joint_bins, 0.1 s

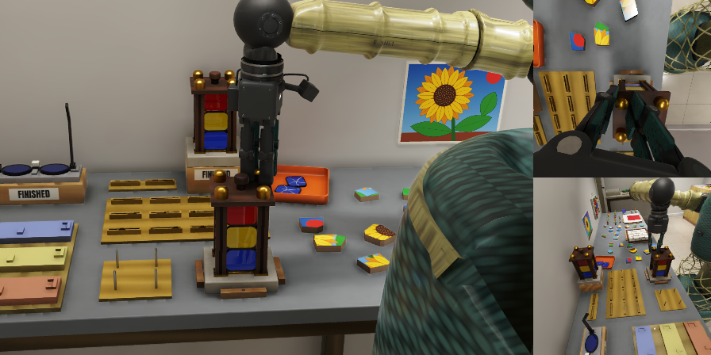R joints 102 11 97 102 104 96 -157, 583 195 975, 0 0 -100, -94 33 0, 25. Torso joints 482. Base. Camera -481 383 1426, 90 -17 -40, -17 -98 3

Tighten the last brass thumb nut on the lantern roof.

128 128 128 128 128 128 128 56 128 128 128 128
